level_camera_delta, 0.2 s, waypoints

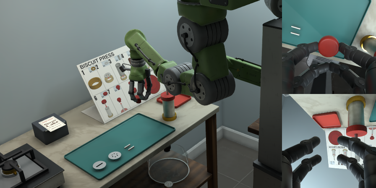R 158 749 1550, -31 62 72, -89 9 -46, 28, tips 18 -22 147, 18 22 147, -18 22 147, -18 -22 147. L -75 764 1485, -1 100 0, 50 1 87, 27, tips 18 20 146, 18 -23 147, -18 -4 140, -18 6 141. Base. Camera 947, -5 45 89, 99 10 0

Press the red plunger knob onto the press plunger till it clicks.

R441522496535502521499t500500500i500499500m500499500r500501500 L569454561500500499486t500469485i500545475m500523485r500477486 B500499500
